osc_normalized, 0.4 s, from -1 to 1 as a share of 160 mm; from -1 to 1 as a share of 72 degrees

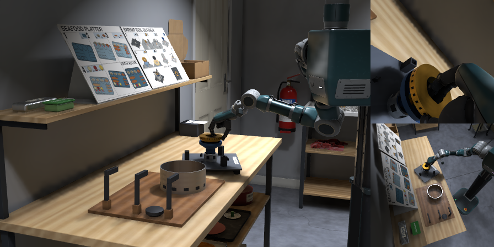R 324 -552 958, 8 -25 -96, 91 -37 18, 21, tips 14 31 124, 24 66 126, 7 67 125, -10 43 56, -22 42 51. Base. Camera 590 1384 1390, -6 -98 -19, -100 6 0

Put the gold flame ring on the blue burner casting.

[0.002, -0.001, -0.078, -0.010, 0.002, 0.000, 0.88, 0.000, 0.000, 0.000, 0.000, 0.000, 0.000, 0.000, 0.000, 0.000, 0.000, 0.000, 0.000, 0.000, 0.000, 0.000, 0.000, 0.000, 0.000]
